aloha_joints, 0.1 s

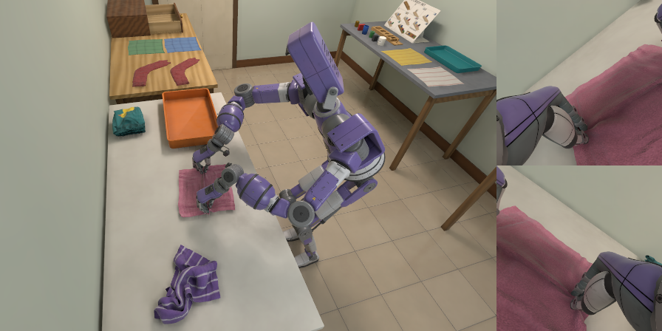R joints 102 37 -84 99 38 -73 72, 599 -113 18, 0 0 -100, 100 -8 0, 1, tips 15 36 125, 21 51 126, 4 52 126, -13 47 122. L joints 84 29 -56 93 31 -76 46, 618 93 18, 0 0 -100, -100 8 0, 0, tips 15 -36 126, 22 -52 126, 4 -51 126, -13 -47 121. Torso joints 343. Base. Camera 715 852 1034, -23 -66 -71, -96 28 5
[1.474, 0.501, -0.983, 1.622, 0.543, -1.332, 0.805, 0.01, 0.015, -0.036, 0.126, 0.022, -0.052, 0.126, 0.004, -0.051, 0.126, -0.013, -0.047, 0.121, 1.781, 0.650, -1.458, 1.728, 0.662, -1.272, 1.261, 0.01, 0.015, 0.036, 0.125, 0.021, 0.051, 0.126, 0.004, 0.052, 0.126, -0.013, 0.047, 0.122, 0.343, 0.000, 0.000, 0.000]

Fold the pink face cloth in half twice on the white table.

[1.471, 0.500, -0.986, 1.615, 0.542, -1.327, 0.804, 0.00, 0.020, -0.074, 0.107, 0.019, -0.030, 0.115, 0.005, -0.042, 0.120, -0.013, -0.047, 0.122, 1.777, 0.649, -1.461, 1.722, 0.661, -1.268, 1.260, 0.00, 0.020, 0.074, 0.106, 0.019, 0.029, 0.115, 0.005, 0.041, 0.121, -0.013, 0.047, 0.122, 0.343, 0.000, 0.000, 0.000]
